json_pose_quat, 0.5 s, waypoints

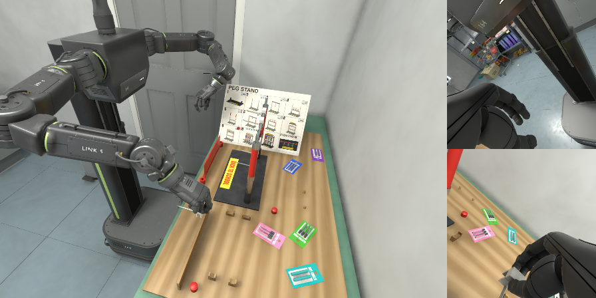R 554 -443 215, 9 2 -100, 100 -3 8, 9, tips 13 28 104, 19 50 105, 6 49 106, -8 35 47, -18 35 43. L 381 112 212, -6 -6 -100, 73 68 -9, 21, tips 12 -23 105, 20 -57 106, 5 -57 105, -8 -34 55, -18 -33 50. Base. Camera 688 -805 706, -16 78 -60, 97 24 4
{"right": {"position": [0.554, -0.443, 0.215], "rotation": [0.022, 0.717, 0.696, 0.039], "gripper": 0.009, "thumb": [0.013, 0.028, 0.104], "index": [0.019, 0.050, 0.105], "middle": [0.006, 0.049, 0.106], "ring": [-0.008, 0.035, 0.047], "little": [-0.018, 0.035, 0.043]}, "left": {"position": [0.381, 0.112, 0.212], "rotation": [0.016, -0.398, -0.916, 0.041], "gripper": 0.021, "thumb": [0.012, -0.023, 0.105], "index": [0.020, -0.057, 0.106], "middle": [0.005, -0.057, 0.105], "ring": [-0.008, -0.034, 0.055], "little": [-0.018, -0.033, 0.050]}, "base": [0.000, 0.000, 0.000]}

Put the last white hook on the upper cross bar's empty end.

{"right": {"position": [0.579, -0.341, 0.297], "rotation": [0.044, 0.719, 0.690, 0.075], "gripper": 0.000, "thumb": [0.014, 0.043, 0.099], "index": [0.018, 0.044, 0.103], "middle": [0.005, 0.038, 0.100], "ring": [-0.009, 0.036, 0.047]}, "left": {"thumb": [0.012, -0.022, 0.105], "middle": [0.005, -0.056, 0.105], "little": [-0.018, -0.033, 0.049]}}
